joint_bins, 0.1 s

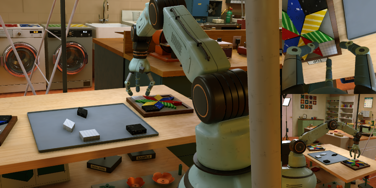R joints 67 52 58 9 67 -53, 238 -603 908, 0 1 -100, 95 -30 0, 63, tips 0 -40 146, 34 20 146, -34 19 146. Torso joints 244. Base. Camera 82 788 1314, 10 -95 -29, -99 -11 4

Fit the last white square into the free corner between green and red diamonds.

123 114 150 129 119 130 114 128 128 128 128 128 128 128 128 128 128 128 128 128
